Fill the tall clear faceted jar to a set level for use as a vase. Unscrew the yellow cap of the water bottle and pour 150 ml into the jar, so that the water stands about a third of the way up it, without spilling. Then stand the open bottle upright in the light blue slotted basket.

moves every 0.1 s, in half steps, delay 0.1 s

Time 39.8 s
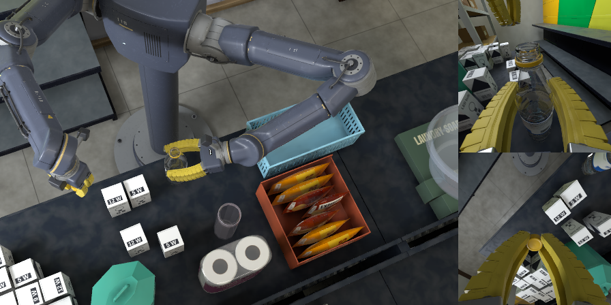C569 R429825349500600500590500456017e391783424 L487847375404526488487499599054e610796424

R481598492
R494612498
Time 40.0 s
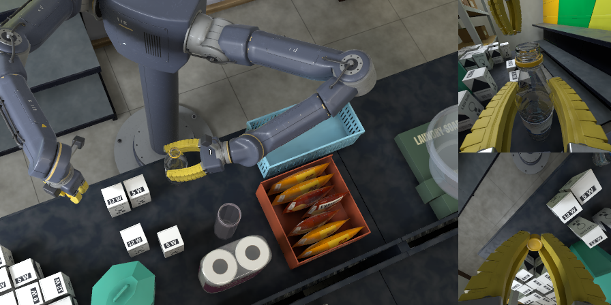C569 R425834348500600500589500455017e386787423 L487847375404526488487500599054e610796424

R497614498
R495614497
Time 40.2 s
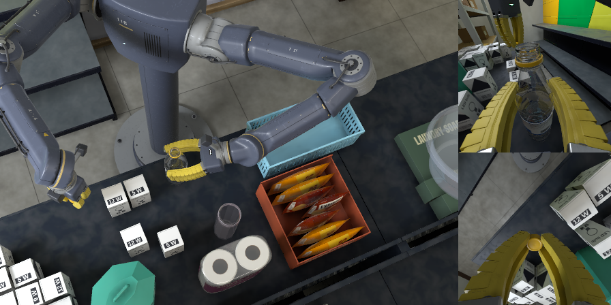C569 R425847348499600500589501455017e381794421 L487847375404526488487500599054e610796424

R496608499
R497594501
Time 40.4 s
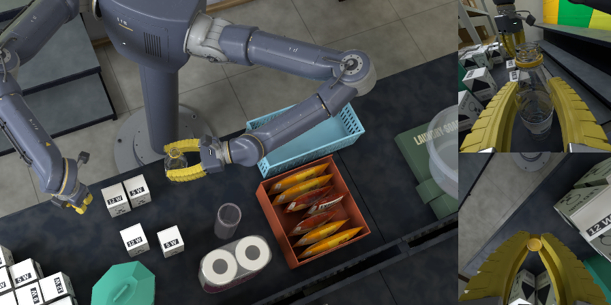C569 R424859347499600500589501455017e377800419 L487847375404526488487499599054e610795424

R498580499
R498558499
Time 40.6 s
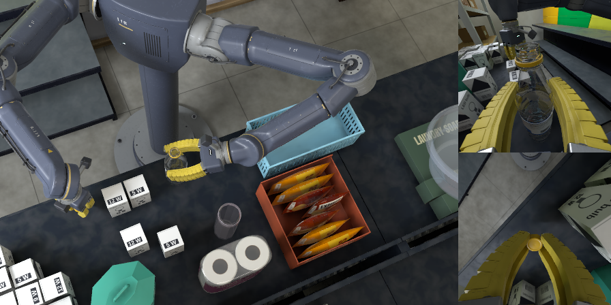C569 R424869347500600500589500455017e374807418 L487847375404526488487499599054e610796424

R500538500
R500520500
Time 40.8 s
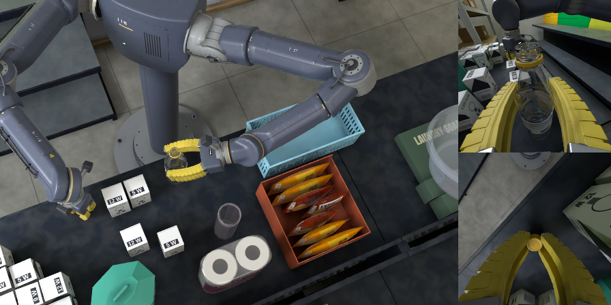C569 R424874347500600500589500455017e373811417 L487847375404526488487499599054e610796424

R500512500500500500530
R500506500
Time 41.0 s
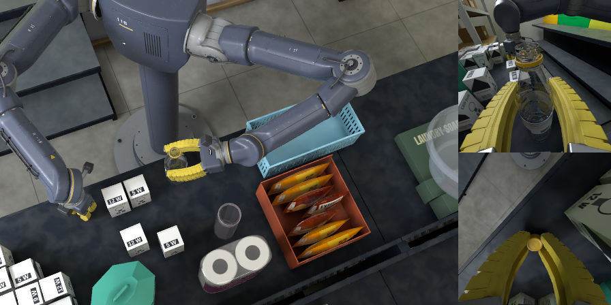C569 R424876347500600500589500455017e373812416 L487847375404526488487499599054e610796424

hold
hold
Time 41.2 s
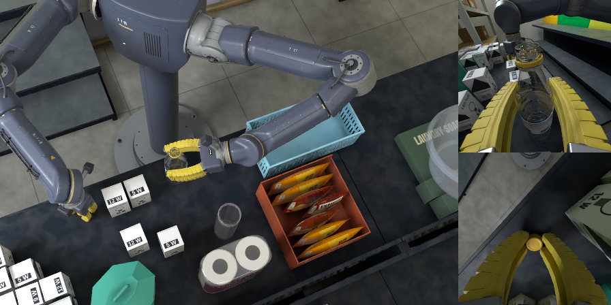C569 R424877347500600500589500455029e373813416 L487847375404526488487500599054e610796424

hold
hold
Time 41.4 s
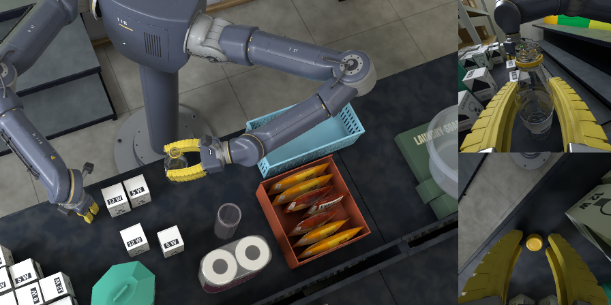C569 R424877347500600500589500455046e373813416 L487847375404526488487499599054e610796424

hold
hold
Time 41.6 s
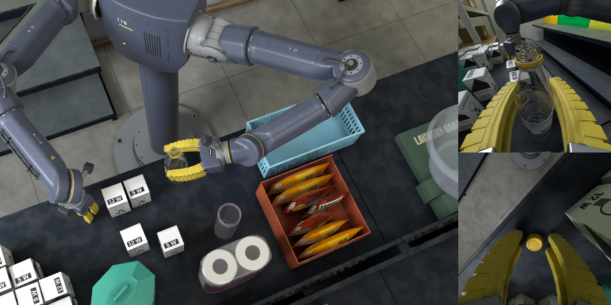C569 R424877347500600500589500455046e373813416 L487847375404526488487499599054e610796424

R500488500 L500492500
R500472500500500500503 L502484501
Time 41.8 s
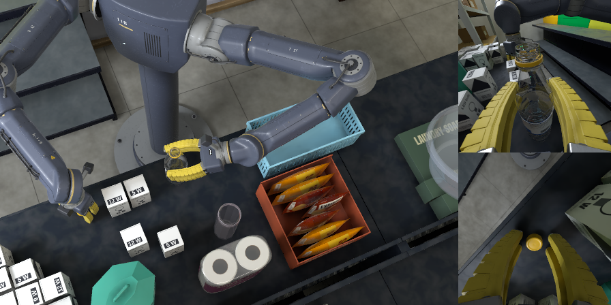C569 R424877347500600500589500455046e373813416 L487847375404526488487499599054e610796424

R500448500e504476505 L504472498502498501500
R500426500501500498506 L508466496505496503500
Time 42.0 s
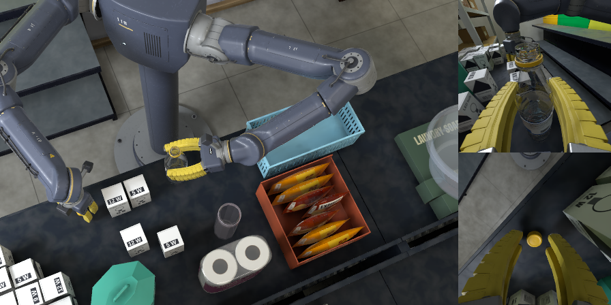C569 R424873347500600500589500455046e373811417 L487845375404526487487499599054e610794425

R500408500 L514464490511492505500e495466526
R503396499499502497503 L523468484516488506500e497468529
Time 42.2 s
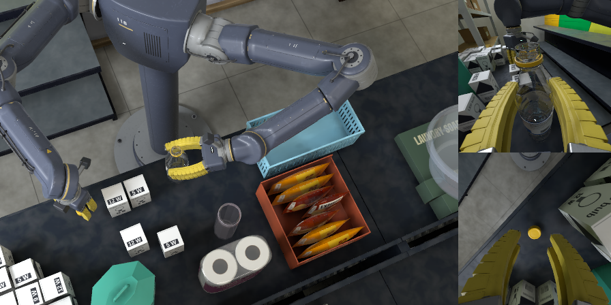C569 R424864347501600500589500455053e374807417 L488841374404525486485496599054e609792427

R510398499499510494500 L532476478522484507500
R519406500499520487505 L537486474528480509500
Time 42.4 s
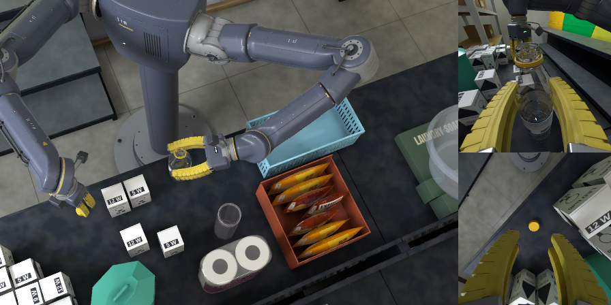C569 R424852347502600500588498453057e376801419 L491838372404524483480489597054e609788430

R531418501501530477500 L537492474529478510500
R538424501502540468504 L537492474528478509500
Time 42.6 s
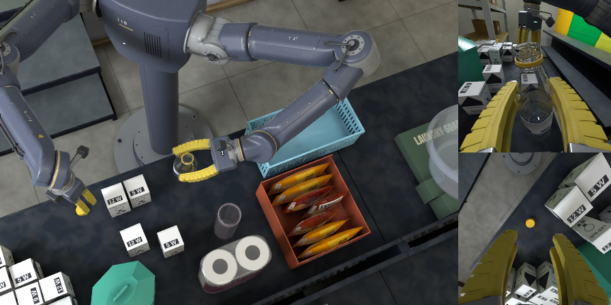C569 R427842347508600499584493446063e378796420 L495837369405522478473478594054e609787433

R544432498504548462500 L538492472528478509500
R549434499506552458504 L539492473527478510500e496480524
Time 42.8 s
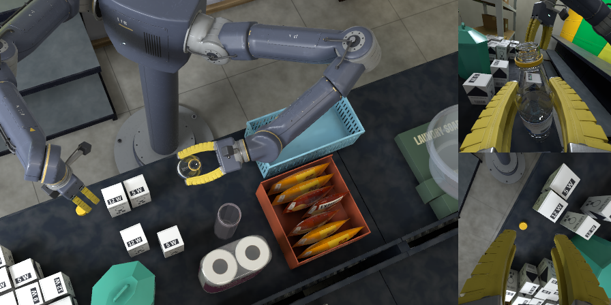C569 R431834347520598498572484433068e378795421 L499836367406522473467467589054e610786436

R549436499512550457500 L537492474528480512500e492476519
R550434500514548457505 L534492474529482510500
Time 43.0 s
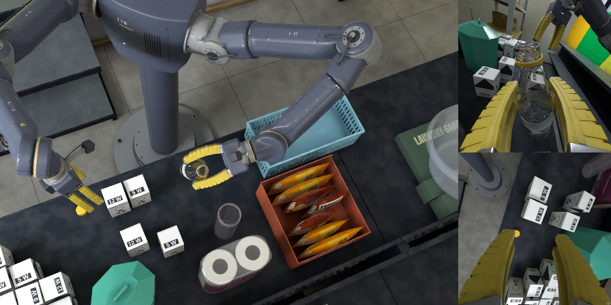C569 R437827347534594495555476420072e376796421 L503835364408521468462457582054e610784439

R550436497518548454500 L527492477531486511500
R549434499521546454505 L519490482532490514500
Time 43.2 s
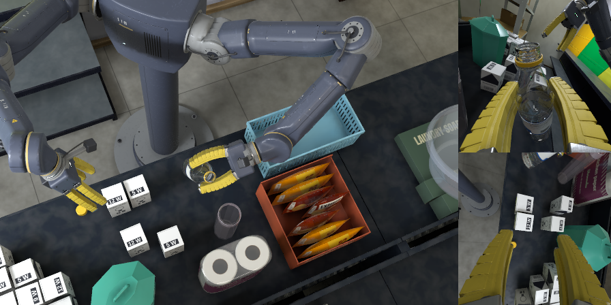C569 R442820347547588493536474410078e374798421 L507835361409521465459447574054e609781440

R549434499524544453500 L514490486531494515500
R549436499526540453503 L511488488531498518500
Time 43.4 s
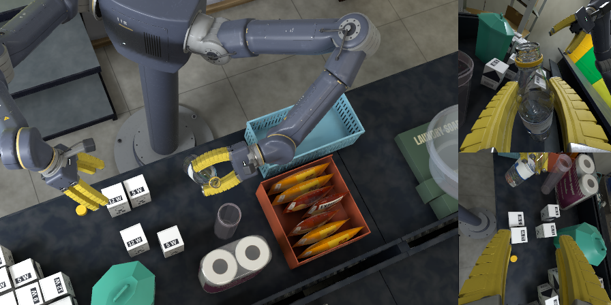C569 R447813347560579491515478404083e373800421 L509834359409520464460436566054e607778441

R544442498526534457500 L508486488531498518500
R537450498523528462500 L505488489531500518500e481484485
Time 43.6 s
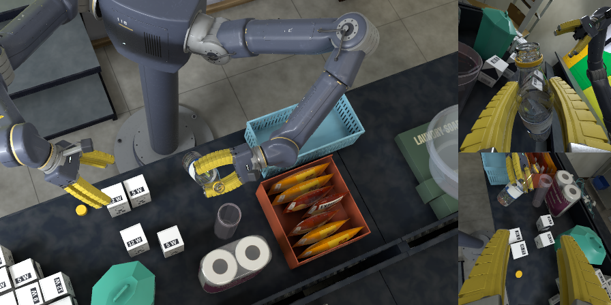C569 R452806347571569489498487401087e372803420 L510832358408518466465426557054e605776440

R529464500518518473500 L507488490527500518500e483488486
R517478499511512483500 L506492492522500514500
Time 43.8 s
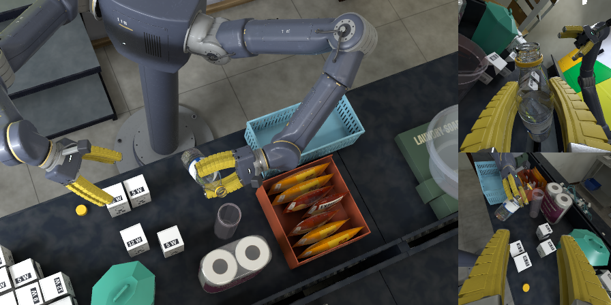C569 R456801347578561488488496401087e371805419 L510831357406515468470418549054e603775438

R510490499504506491500 L504494493517500511500
L501496498513500506500
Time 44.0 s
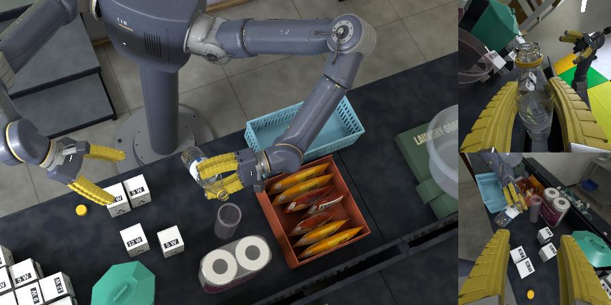C569 R458799347580558487484500401087e371806419 L511830356406513469474413543054e602774437

hold
L500498500
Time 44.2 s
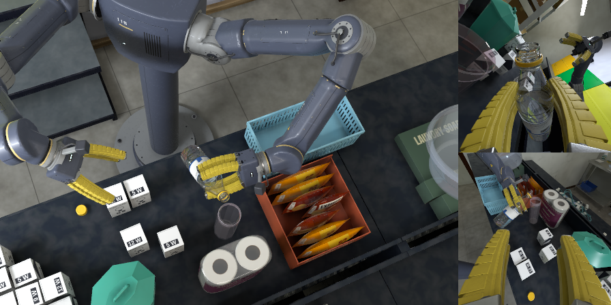C569 R458799347581557486484500401087e371807419 L511830356406512469476411539054e601774436

hold
hold
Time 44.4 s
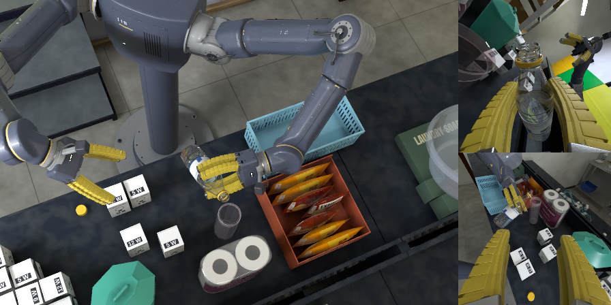C569 R458799347581557486484500401087e371807419 L511830356406512469475411539054e601773436

L501496498513500509500
L502492497527500518500
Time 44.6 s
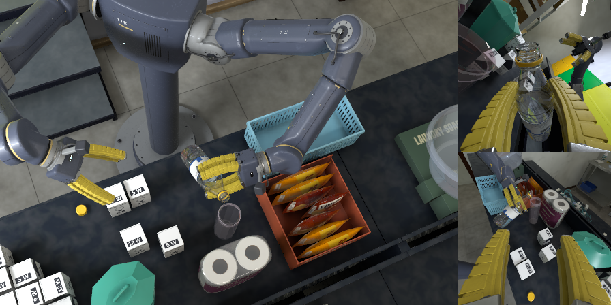C569 R458799347581557486484500401087e371807419 L511830356406512469476411538054e601773436

L503490495533500519500
L503488495531500518500e486492488
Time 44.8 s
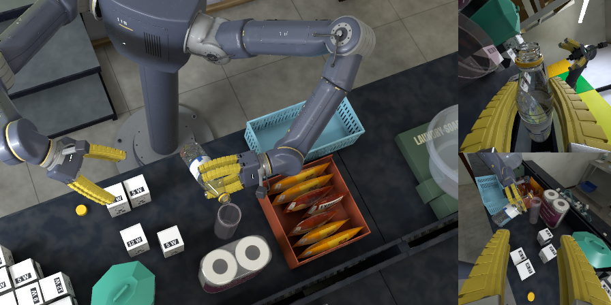C569 R458799347581557486484500401087e371807419 L512829355405509471483405528054e601774435

L503486495531500518500
L502486494529500517500
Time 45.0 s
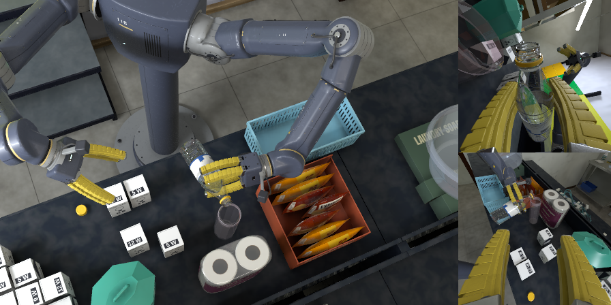C569 R458799347581557486484500401087e371807419 L512827355404506471489402517054e599773434

L502488497522500514500
L501490498515500510500
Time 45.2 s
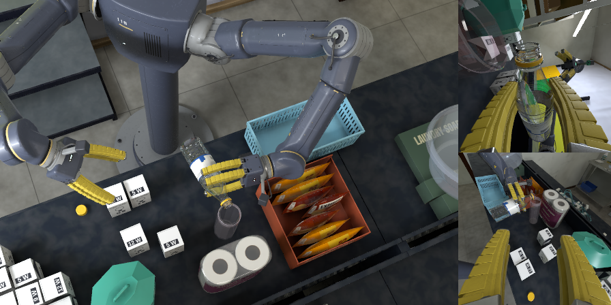C569 R458799347581557486484500401087e371807419 L512826354404503472495400506054e598772433

L501492498510500507500
L498494499507500504500
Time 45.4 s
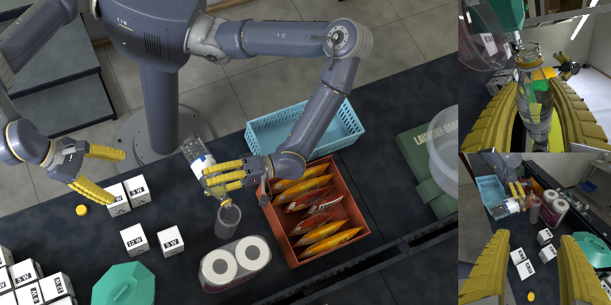C569 R458799347581557486484500401087e371807419 L512825354404501472498400502054e598772433

L500496500505500503500
L500496500505500503500
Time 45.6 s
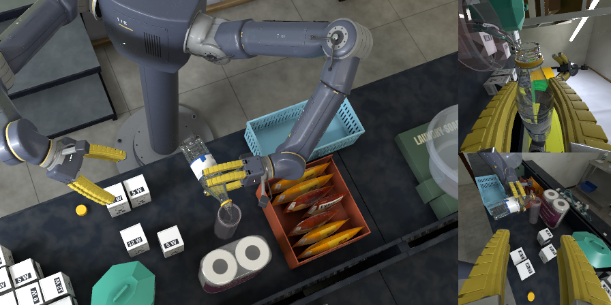C569 R458799347581557486484500401087e371807419 L512825354404500472500400500054e598772433

hold
L500496500504500501500
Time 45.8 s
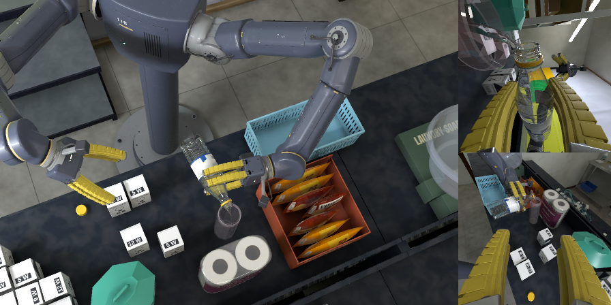C569 R458799347581557486484500401087e371807419 L512824354404499472501400498054e598772433

L501496498506500502500
hold
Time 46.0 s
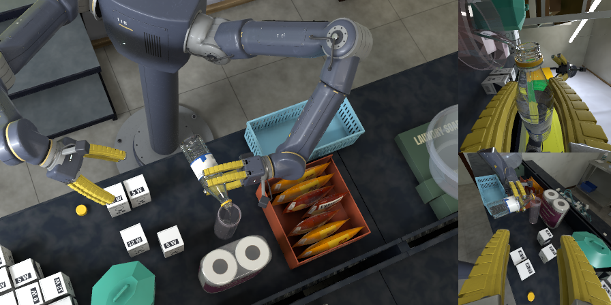C569 R458799347581557486484500401087e371807419 L512824354404500472501400497054e598772433

L500498500503500502500
L500498500503500502500
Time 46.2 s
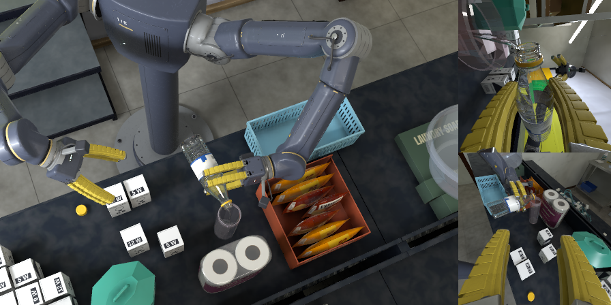C569 R458799347581557486484500401087e371807419 L512824354404499472502400496054e598772433

L500498500503500502500
L500498500
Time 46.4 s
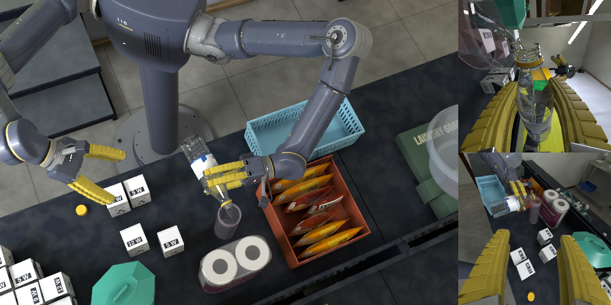C569 R458799347581557486484500401087e371807419 L512824354404499472503400494054e598772433

L500498500502500501500
L500498500502500501500
